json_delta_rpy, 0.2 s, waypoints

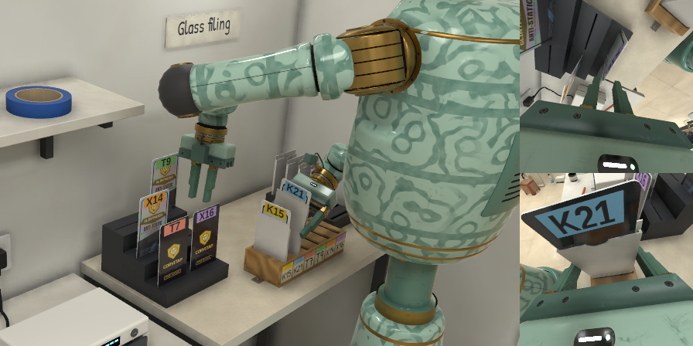R 329 3 129, 2 84 -54, 99 5 11, 93. L 422 199 217, -5 17 -98, -95 -30 -1, 24. Base. Camera -607 1243 875, 59 -71 -38, -74 -67 10

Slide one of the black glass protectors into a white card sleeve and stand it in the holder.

{"right": {"position": {"x": 4.3, "y": 1.1, "z": -15.5}, "rotation": {"roll": -0.2, "pitch": 3.2, "yaw": 0.0}, "grip": 0.75}, "left": {"position": {"x": -4.9, "y": 35.0, "z": -10.5}, "rotation": {"roll": 3.0, "pitch": 0.8, "yaw": -8.8}}, "base": {"forward": 0.0, "left": -0.2, "turn_left": 0.0}}
